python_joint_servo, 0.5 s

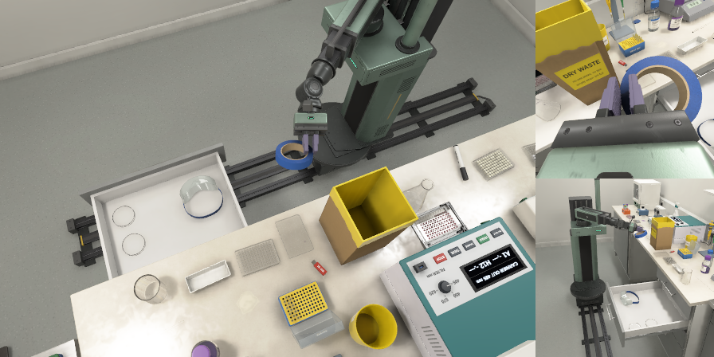R joints -38 45 45 65 -32 112, 506 466 497, 38 90 -22, 92 -39 0, 16. Torso joints 685. Base. Camera 843 905 1418, -18 -39 -90, -92 39 2
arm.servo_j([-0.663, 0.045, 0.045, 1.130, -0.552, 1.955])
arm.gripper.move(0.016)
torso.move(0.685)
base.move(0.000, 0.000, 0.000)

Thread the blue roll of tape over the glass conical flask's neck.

arm.servo_j([-0.676, 0.043, 0.043, 1.127, -0.550, 1.958])
arm.gripper.move(0.000)
base.move(0.001, 0.000, 0.000)
